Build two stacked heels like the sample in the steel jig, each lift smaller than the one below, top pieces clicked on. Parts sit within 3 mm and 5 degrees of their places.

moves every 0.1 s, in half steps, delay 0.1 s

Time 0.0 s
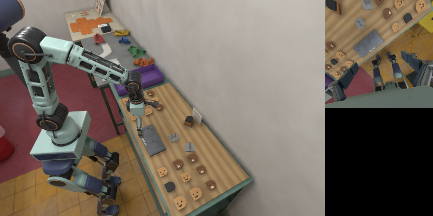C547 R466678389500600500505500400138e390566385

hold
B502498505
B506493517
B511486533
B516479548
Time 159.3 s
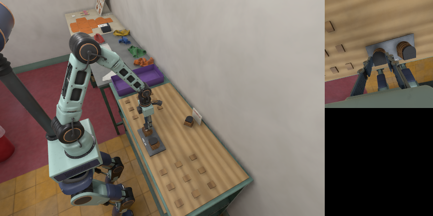C547 R469719423500600500544500410044e426577398

hold
R491504495
R484508491
R485510492
R491512495
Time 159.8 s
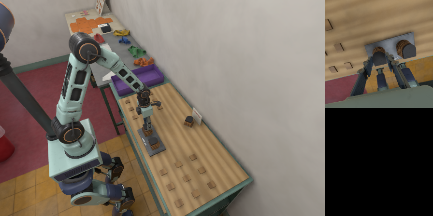C547 R467720422501600500544500410044e426577398

R496512499
R500512500
R500514500
R500516500
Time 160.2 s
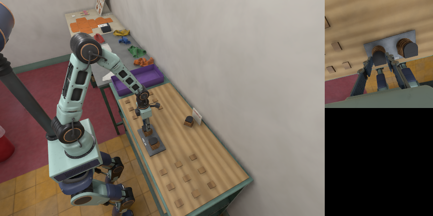C547 R466723421500600500544500410044e427578399

R500518500
R500524500
R500524500
hold
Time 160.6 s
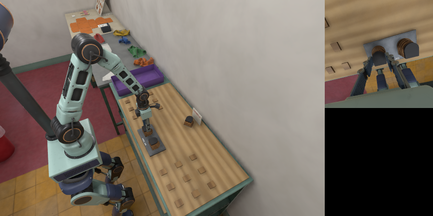C547 R466723422501600500544500410044e428578400

hold
R500514500
R500504500
R500500500
R500496500
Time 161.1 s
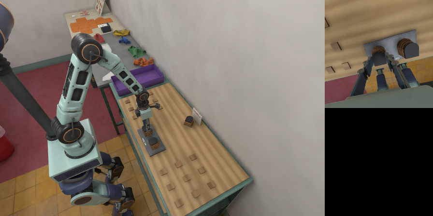C547 R466723422501600500544500410044e427578399

hold
hold
R500498500
hold
hold
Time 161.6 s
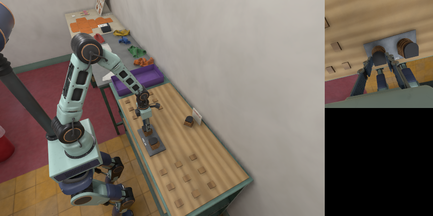C547 R466723422500600500544500410044e427578399

R500502500
R500504500500498500512
hold
hold
hold
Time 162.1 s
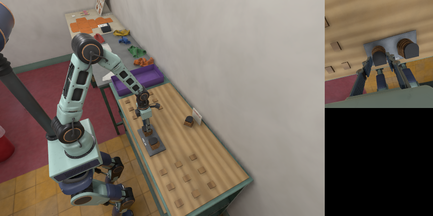C547 R466723422500600500545500411056e427578399

R500500500500500500508
R500492500
R500478500500500500540
R501456498500500500540
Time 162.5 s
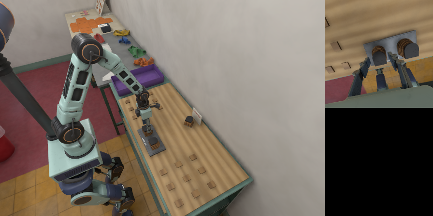C547 R466722422500600500545500411066e426577398

R504440495500500500540
R509436487500500500540
R516440479499500502540
R518454476499500502529
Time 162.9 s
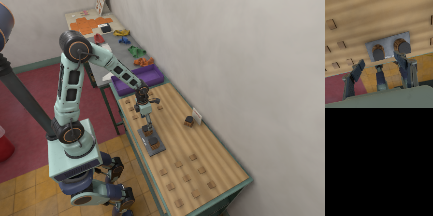C547 R468709419501600500545500411116e418571391

R518468476
R513482482
R509488489
R504496495
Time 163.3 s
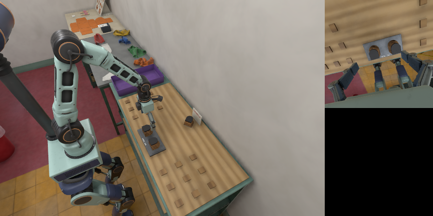C547 R471703415500600500545500411138e417570388

hold
hold
R500500500
hold
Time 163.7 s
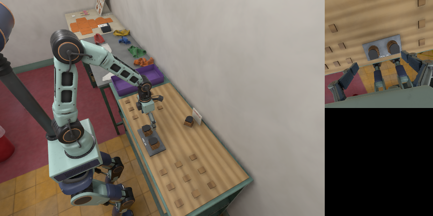C547 R471702415500600500545500411138e417570387

hold
hold
hold
hold
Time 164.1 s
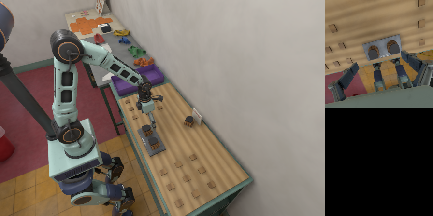C547 R471702415500600500545500411138e417570387

hold
hold
hold
hold
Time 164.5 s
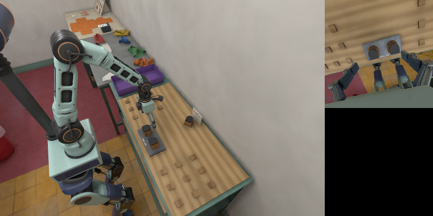C547 R471702415500600500545500411138e417570387

done
